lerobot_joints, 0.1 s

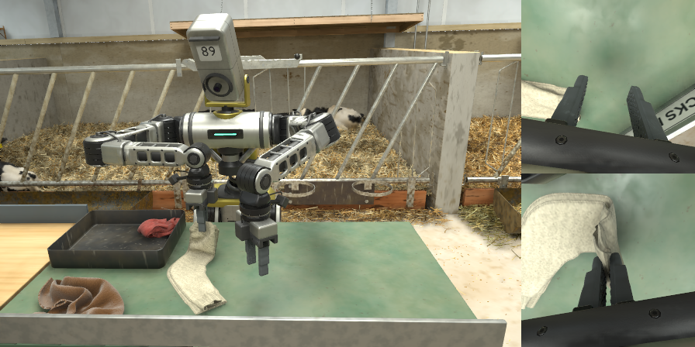R joints 91 22 -91 109 -89 89 2, 371 -30 919, 0 0 -100, -99 10 0, 7. L joints 102 18 -115 59 -69 79 -19, 574 144 924, 0 0 -100, 82 57 0, 47. Torso joints 374. Base. Camera 1371 238 1406, -95 -9 -31, -9 100 -3
{"right_j1.pos": 91.2, "right_j2.pos": 22.1, "right_j3.pos": -91.2, "right_j4.pos": 108.5, "right_j5.pos": -89.0, "right_j6.pos": 88.9, "right_j7.pos": 2.3, "right_grip.pos": 6, "left_j1.pos": 102.4, "left_j2.pos": 18.0, "left_j3.pos": -114.9, "left_j4.pos": 58.9, "left_j5.pos": -68.6, "left_j6.pos": 78.7, "left_j7.pos": -19.2, "left_grip.pos": 42, "t1.pos": 373.9, "forward.pos": 0.0, "left.pos": 0.0, "turn_left.pos": 0.0}

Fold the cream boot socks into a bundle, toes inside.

{"right_j1.pos": 90.3, "right_j2.pos": 21.2, "right_j3.pos": -91.5, "right_j4.pos": 97.8, "right_j5.pos": -89.8, "right_j6.pos": 88.6, "right_j7.pos": -16.5, "right_grip.pos": 7, "left_j1.pos": 102.4, "left_j2.pos": 18.0, "left_j3.pos": -114.9, "left_j4.pos": 58.9, "left_j5.pos": -68.6, "left_j6.pos": 78.7, "left_j7.pos": -19.2, "left_grip.pos": 42, "t1.pos": 373.8, "forward.pos": 0.0, "left.pos": 0.1, "turn_left.pos": 0.0}
